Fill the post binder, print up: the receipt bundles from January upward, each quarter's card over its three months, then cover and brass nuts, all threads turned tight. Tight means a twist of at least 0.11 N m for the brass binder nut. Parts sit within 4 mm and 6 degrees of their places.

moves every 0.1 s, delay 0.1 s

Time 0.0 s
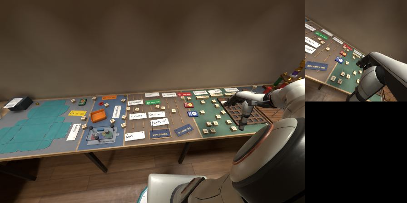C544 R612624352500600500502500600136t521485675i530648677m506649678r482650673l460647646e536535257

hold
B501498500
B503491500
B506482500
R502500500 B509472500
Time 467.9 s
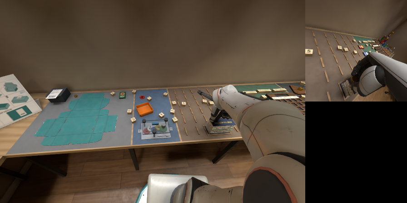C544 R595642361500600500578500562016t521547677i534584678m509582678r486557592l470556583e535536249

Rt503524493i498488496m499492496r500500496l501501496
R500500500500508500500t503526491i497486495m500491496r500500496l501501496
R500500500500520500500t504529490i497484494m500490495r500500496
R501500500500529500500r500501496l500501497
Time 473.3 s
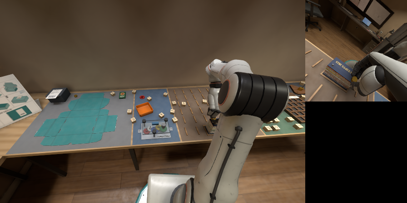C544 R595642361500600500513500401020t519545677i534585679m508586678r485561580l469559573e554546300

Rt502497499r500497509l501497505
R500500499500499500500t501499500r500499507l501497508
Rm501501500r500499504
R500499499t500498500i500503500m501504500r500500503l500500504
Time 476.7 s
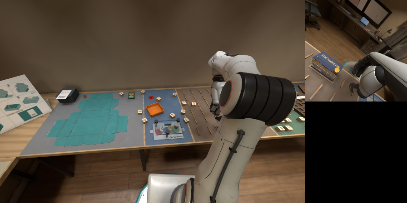C544 R595632360500600500513500401032t521540676i534593678m509593678r486557594l470556584e552544297

R500499499 B500562500
B500566500
B501567500
B501568500
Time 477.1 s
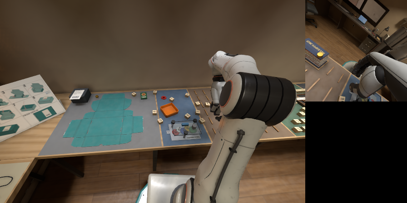C544 R595632361500600500513500401032t521540676i534593678m509593678r486557594l470556584e552544297

B501569500
B500569500
B500567500
B500563500
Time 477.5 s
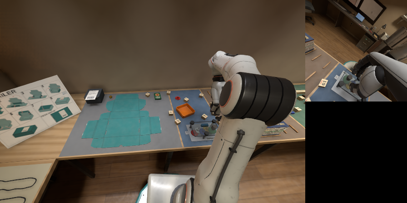C544 R595632360500600500513500401032t521540676i534593678m509593678r486557594l470556584e553544297

B501560500
B501555500
B500550500
B500544500
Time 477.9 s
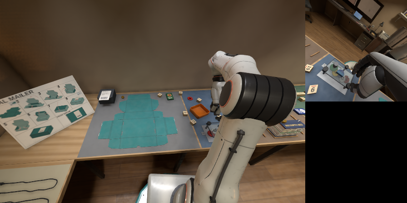C544 R595632360500600500513500401032t521540676i534593678m509593678r486557594l470556584e553544296

B500537501
B500529501
B500521500
B500512499
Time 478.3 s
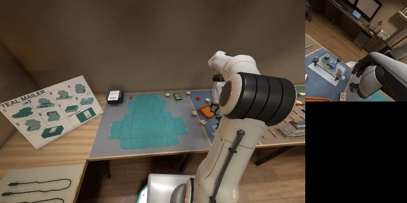C544 R595632360500600500513500401032t521540676i534593678m509593678r486557594l470556584e553544297

hold
hold
hold
hold
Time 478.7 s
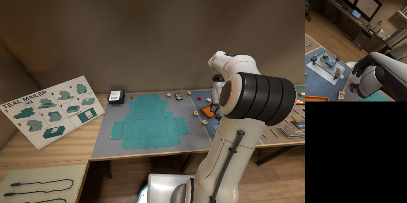C544 R595632360500600500513500401032t521540676i534593678m509593678r486557594l470556584e552544297

R498499500500499500500
R490500504500493500500
R479502510500486500500
R467503517500479500500
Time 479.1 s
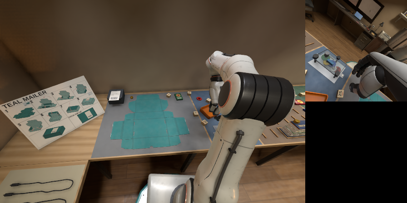C544 R590632363500600500524500403032t521540676i534593678m509593678r486557594l470556584e550544296

R458503522500473500500
R453504523501469500500
R451504524501468500500
R450504525501467500500
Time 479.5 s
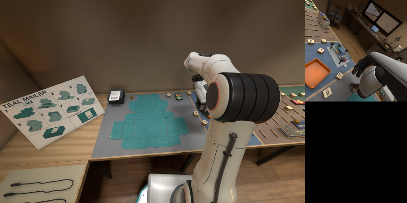C544 R571634373500600500564500423032t521540676i534593678m509593678r486557594l470556584e541543295

R451504525501468500500
R451504525501468501500
R453503524501468501500
R453503524501468501500
